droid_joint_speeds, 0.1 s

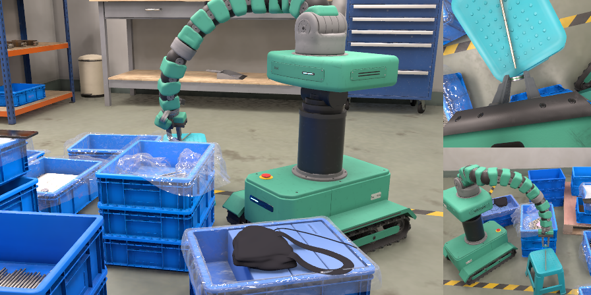R joints 88 31 -26 13 -30 14 -56, 317 -517 292, -23 -22 -95, -70 72 0, 28. Torso joints 49. Camera 1197 1221 812, -52 -81 -28, -84 54 0

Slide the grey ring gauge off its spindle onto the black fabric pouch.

[-0.04, -0.14, -0.13, 0.07, 0.49, -0.03, -0.09, 1.00, 0.000]
